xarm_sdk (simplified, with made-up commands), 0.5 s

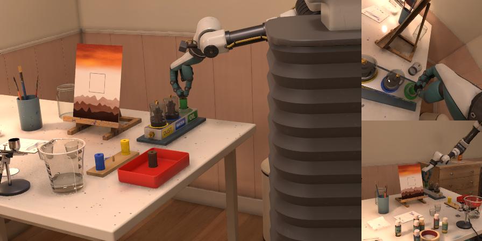R 390 -523 838, 0 0 -100, 82 -58 0, 5, tips 13 37 124, 24 56 124, 7 58 125, -10 43 56, -22 42 51. Base. Camera 205 1306 1338, 10 -95 -31, -99 -9 -6
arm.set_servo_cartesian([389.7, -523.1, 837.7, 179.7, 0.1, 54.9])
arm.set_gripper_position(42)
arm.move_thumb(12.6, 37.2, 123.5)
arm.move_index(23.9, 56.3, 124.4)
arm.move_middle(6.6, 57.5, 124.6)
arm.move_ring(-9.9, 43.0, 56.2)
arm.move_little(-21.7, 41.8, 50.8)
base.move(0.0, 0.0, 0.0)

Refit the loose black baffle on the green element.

arm.set_servo_cartesian([387.7, -522.5, 822.8, 179.9, 0.2, 54.6])
arm.set_gripper_position(0)
arm.move_thumb(16.6, 51.0, 118.5)
arm.move_index(22.3, 50.0, 122.1)
arm.move_middle(6.4, 51.7, 122.3)
arm.move_ring(-10.2, 42.4, 55.9)
arm.move_little(-21.3, 41.8, 50.8)
base.move(0.0, -0.1, 0.0)
